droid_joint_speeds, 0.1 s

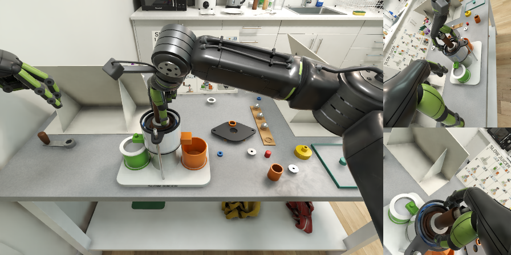R joints 99 10 -82 89 68 -79 61, 512 87 1030, -1 4 -100, 94 35 0, 60, tips 14 9 124, 24 84 126, 7 84 125, -10 40 65, -22 40 57. L joints 91 73 -49 103 114 -95 -16, 391 319 1127, 0 0 -100, -57 82 0, 96, tips 15 10 124, 24 -104 125, 6 -104 125, -10 -40 66, -22 -39 59. Torso joints 360. Base. Head 0 41. Camera 107 3 1336, 75 0 -66, 0 -100 0

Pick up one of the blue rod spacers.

[0.28, -0.04, 0.06, -0.15, 0.28, -0.09, -0.11, 0.37, 0.000, 0.000, 0.000, 0.000, 0.000, 0.000, 0.000, 0.000, 0.000, 0.000, 0.000, 0.000, 0.003, 0.000, 0.017, 0.00, 0.00, 0.00, 0.00, 0.00, 0.00, 0.00, 0.00, 0.000, 0.000, 0.000, 0.000, 0.000, 0.000, 0.000, 0.000, 0.000, 0.000, 0.000, 0.000, 0.000, 0.000, 0.000, 0.000, 0.000, 0.000, 0.00, 0.00, 0.00]
